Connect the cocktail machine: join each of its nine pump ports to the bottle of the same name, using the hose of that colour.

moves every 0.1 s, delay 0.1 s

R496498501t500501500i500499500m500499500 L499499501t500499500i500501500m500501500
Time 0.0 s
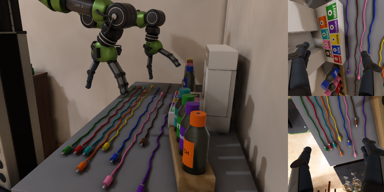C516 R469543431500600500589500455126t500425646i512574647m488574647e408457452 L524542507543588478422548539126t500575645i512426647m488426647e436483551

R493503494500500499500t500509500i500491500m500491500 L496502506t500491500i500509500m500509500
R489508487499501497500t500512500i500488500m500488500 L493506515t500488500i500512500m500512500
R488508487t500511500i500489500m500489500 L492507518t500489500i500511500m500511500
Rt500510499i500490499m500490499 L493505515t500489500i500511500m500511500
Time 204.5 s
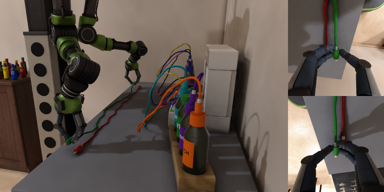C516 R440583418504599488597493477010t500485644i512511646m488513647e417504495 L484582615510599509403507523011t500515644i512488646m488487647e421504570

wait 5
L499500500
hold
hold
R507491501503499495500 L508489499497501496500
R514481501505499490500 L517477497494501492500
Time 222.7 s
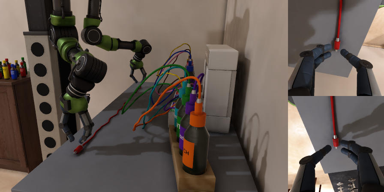C516 R446582416504599488597493477022t500480646i512519647m488520646e418505490 L493581620514599508403512523022t500520645i512481647m488481646e428506573

hold
hold
hold
hold
R500507502 L499507497500500502500
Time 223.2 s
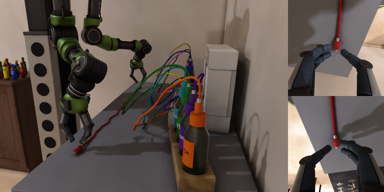C516 R446582416504599488597493477022t500480646i512519647m488520646e418505490 L493581620514599508403512523022t500520645i512481647m488481646e428506573

R501513504 L499514494501500503500
R501519504 L499520494501500504500
R501520503 L500521496501500504500
R501519501 L500520498
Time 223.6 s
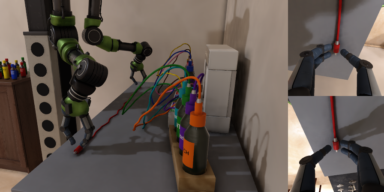C516 R446586417504599488597493477022t500480646i512519647m488520646e418505490 L493585619512599509403509523022t500520645i512481647m488481646e428506574

R500516501 L500517499
L500511500500500501500
L499506500
hold
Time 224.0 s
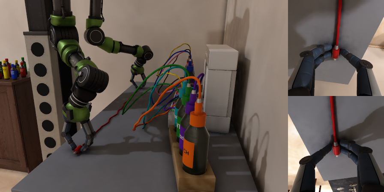C516 R447590417504599488597493477022t500480645i512519647m488520646e418505489 L493590619509599509403507523022t500520645i512481647m488481646e431506575

hold
hold
R500503500t500503500i500496500m500496500 Lt500497501i500505500m500504500
Rt500504500i500495500m500495500 L500502500t500496501m500505500
Ri500495500 Li500506499
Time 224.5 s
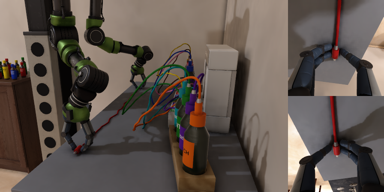C516 R446590417504599488597493477021t500480645i512518647m488519646e418505488 L493590619509599509403507523020t500519645i512482647m488481646e431506575

Rt500504500i500495500m500495500 Lt500495500i500506500m500505500
R501503500t500504500i500495500m500495500 Lt500499500i500503500m500505500
Rt500499500i500495500m500501500 Lt500497499m500501500
Rt500502499i500498499m500498499 Lt500493497i500505497m500504498
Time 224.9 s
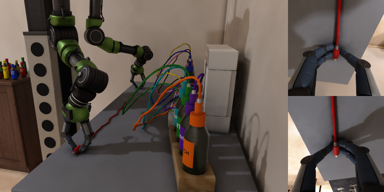C516 R446590417504599488597494477014t500483645i512514647m488515647e418505488 L493590619509599509403506522014t500517646i512486647m488485647e431506575

Rt500507498i500496498m500495498 Lt500488495i500508496m500506497
Rt500512496i500493497m500491497 Lt500487495i500509496m500508496
Rt500512496i500493497 L500501499
R500498501i500492497 L500496499500500499500t500489496m500508497
